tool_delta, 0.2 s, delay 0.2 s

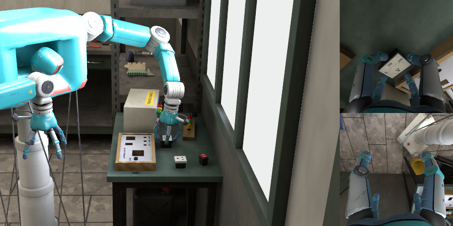R -377 637 1328, 0 100 0, 65 0 76, 126, tips 0 -73 123, 72 0 123, 0 72 123, -72 0 123. L 9 780 1758, -12 99 0, 6 1 -100, 56, tips 0 34 124, 32 0 123, 0 -36 124, -32 0 123. Base. Camera 815, 1 35 94, 100 -3 0

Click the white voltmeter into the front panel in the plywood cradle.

R500500500 L498501490500500500482t500477490i472500487m500534485r528500486 B500500500
